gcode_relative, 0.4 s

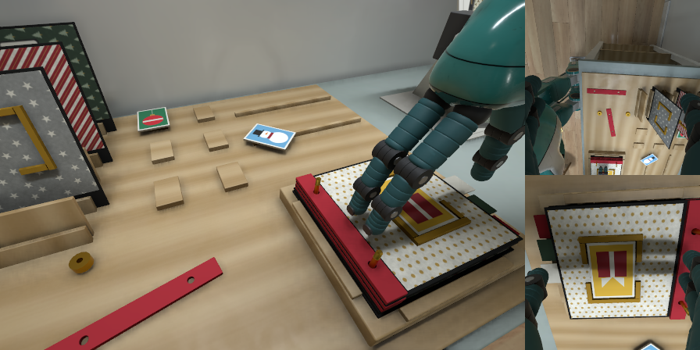R 279 -239 82, -2 -1 -100, 0 100 -1, 126, tips 0 -72 146, 12 73 147, -12 73 147. L 289 343 354, 1 0 -100, 100 0 1, 126, tips 0 75 145, 12 -74 147, -12 -74 147. Base. Head -22 42. Camera 186 -31 245, 69 -28 -67, -37 -93 0

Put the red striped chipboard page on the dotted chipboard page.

T1 G91 G1 X1.3 Y0.6 Z7.0 A0.0 B0.0 C0.0 S116.3
T1 M100 (thumb) 0.0 10.5 -0.5
T1 M100 (index) 0.0 -9.8 -0.1
T1 M100 (middle) 0.0 -8.8 -0.1
